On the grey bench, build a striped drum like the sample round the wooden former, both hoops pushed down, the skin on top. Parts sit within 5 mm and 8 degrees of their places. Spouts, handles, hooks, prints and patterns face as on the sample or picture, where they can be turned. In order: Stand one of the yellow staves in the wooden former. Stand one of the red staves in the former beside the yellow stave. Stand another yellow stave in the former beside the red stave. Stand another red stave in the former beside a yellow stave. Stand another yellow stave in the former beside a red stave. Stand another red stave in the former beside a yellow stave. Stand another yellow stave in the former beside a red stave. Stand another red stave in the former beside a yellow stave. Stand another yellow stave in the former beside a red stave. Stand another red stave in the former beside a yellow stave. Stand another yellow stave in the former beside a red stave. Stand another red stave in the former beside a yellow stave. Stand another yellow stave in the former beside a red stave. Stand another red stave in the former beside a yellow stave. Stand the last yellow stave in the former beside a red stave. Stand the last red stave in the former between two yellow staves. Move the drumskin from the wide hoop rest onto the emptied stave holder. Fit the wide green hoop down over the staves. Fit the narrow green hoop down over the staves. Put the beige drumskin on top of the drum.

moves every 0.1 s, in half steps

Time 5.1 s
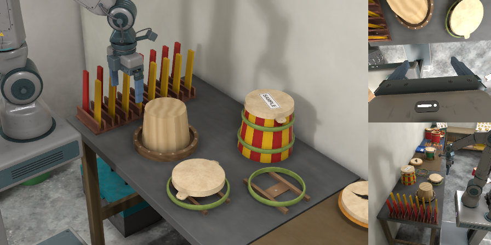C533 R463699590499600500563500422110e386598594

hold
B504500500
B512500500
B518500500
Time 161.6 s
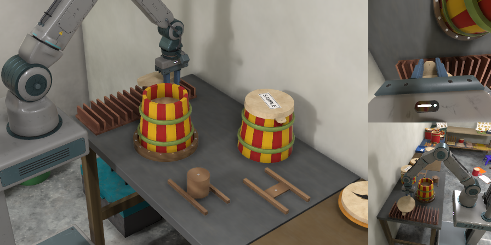C533 R494746681501600498420500440030e443625645

R504394415
R504402406501500502500
R504410398
R506416392
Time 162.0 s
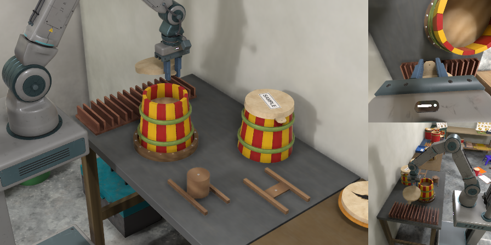C533 R495725662500600499420500440030e434612629

R505422388
R503428386
R504442384
R505462388
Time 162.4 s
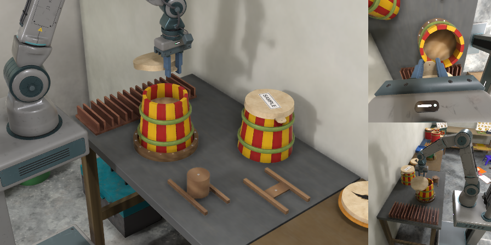C533 R495711640500600500420500440030e424605617

R504500406
R504532433500500502500
R503550464
R502546484
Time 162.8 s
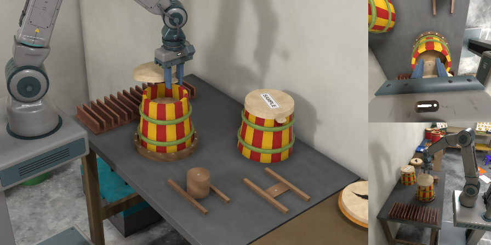C533 R496715625499600500420499440030e425605613

R499528496
hold
R500502500
hold
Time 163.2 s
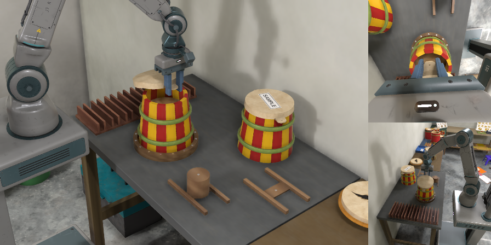C533 R496718624499600499420499440030e427606614

hold
R509510488
R518522476
R524530469
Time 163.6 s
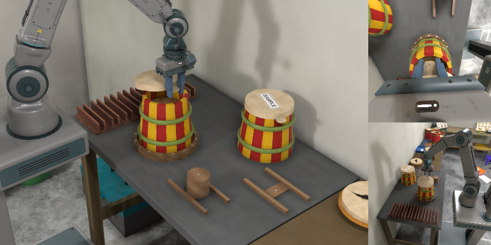C533 R497720622499600499420499440030e430607613

R524528471500502498500
R518522476497502495500
R515518479493500494500
R512518484493500494500
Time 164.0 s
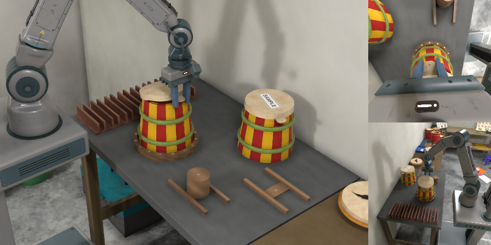C533 R501725617501600498420500440030e434609613

R509520488
R504524493501500502500
R503526497507500506500
R500526500509500506500e527514482
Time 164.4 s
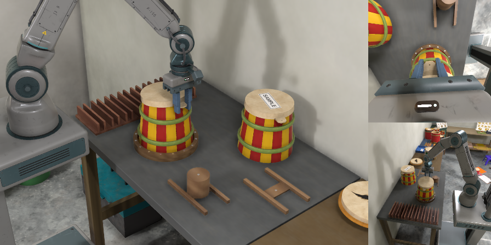C533 R503730615501600498420499440030e438611613

R500524502509500506500
R500516502
R500506502504500501500
R500500500
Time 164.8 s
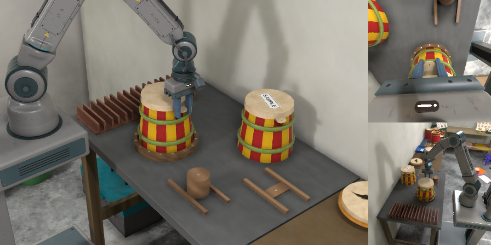C533 R503733616498600502420499440030e441613611

hold
hold
R500500502500500502525
hold
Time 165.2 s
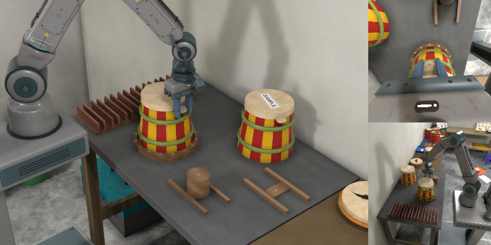C533 R503733616498600502420500441042e441613611

R500500500
hold
R503492495
R507476489
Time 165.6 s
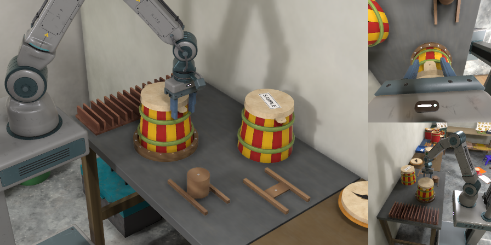C533 R503732615498600502420499441055e441613611

R516450477
R523424466
R531408458
R531404456
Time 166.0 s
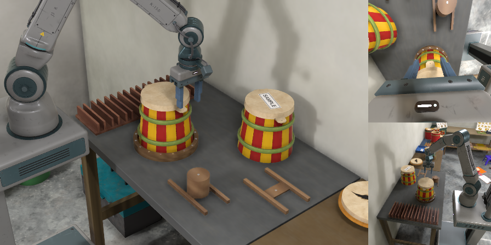C533 R508717608498600502420500441055e437610608

R527416463
R519438474
R510464484
R504484493
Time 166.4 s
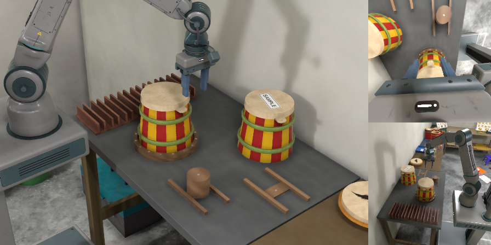C533 R511706603497600503420499441055e434608606

hold
hold
hold
hold
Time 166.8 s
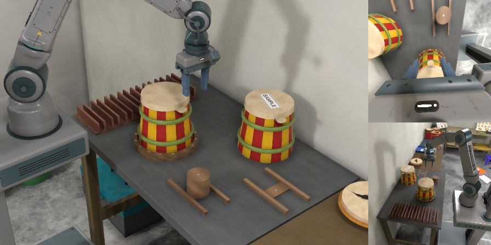C533 R511706603497600502420499441055e434608606

hold
hold
hold
hold
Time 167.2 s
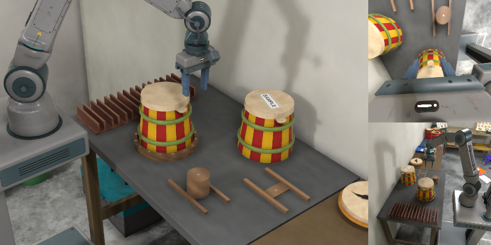C533 R511706603497600502420499441055e434608606

done
